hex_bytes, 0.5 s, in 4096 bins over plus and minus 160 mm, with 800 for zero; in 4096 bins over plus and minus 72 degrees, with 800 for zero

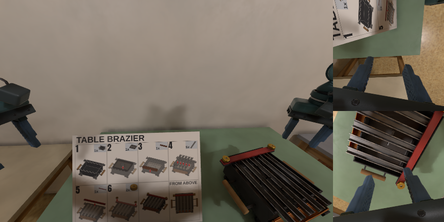R 420 244 267, 1 100 2, -78 0 63, 50. L -326 193 169, 0 100 0, -23 0 -97, 50. Base. Camera 508, 0 48 88, 100 0 0

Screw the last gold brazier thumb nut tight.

9D97AE70C8008008008AA8008008008008008008AB800800800
